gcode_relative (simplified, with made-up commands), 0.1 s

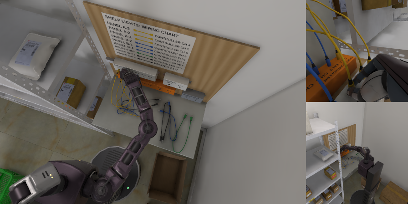R 677 -27 1070, 66 -13 -74, -5 98 -21, 0, tips 14 30 104, 14 48 106, 6 38 53, -8 36 47, -18 35 43. Base. Camera 250 -314 1977, 31 10 -94, 31 -95 1

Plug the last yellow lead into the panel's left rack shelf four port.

G91 G1 X-0.4 Y0.0 Z0.1 A0.1 B-0.1 C-0.6 S0.0
M100 (base) 0.3 0.0 0.0
